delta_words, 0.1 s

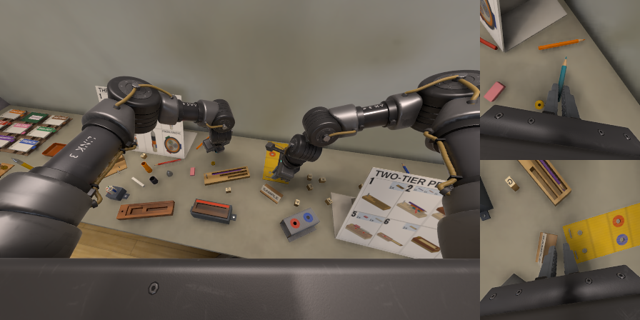R 143 561 336, -23 96 14, 28 -8 96, 14. L -124 598 506, -25 89 39, 85 1 52, 9. Base. Head 0 54. Camera 659, 0 81 59, 100 0 0

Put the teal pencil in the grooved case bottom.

R right 0 L right 5 up 22 near 7 tipnear 2 cw 5 tipleft 1 close 2 B500500500 E500500
